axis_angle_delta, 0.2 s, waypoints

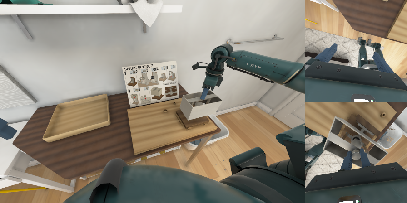R 422 -409 233, 0 0 -100, 69 -72 0, 24. L 311 293 379, 0 0 -100, 0 -100 0, 110. Base. Camera 108 -25 573, 70 -23 -68, -31 -95 0

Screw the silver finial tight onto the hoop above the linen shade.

right position: 0.1 0.0 0.0; rotation: -0.01 -0.02 -1.00 1.8; gripper: 1.4
left position: 0.0 0.0 0.0
base: 0.0 0.0 0.0
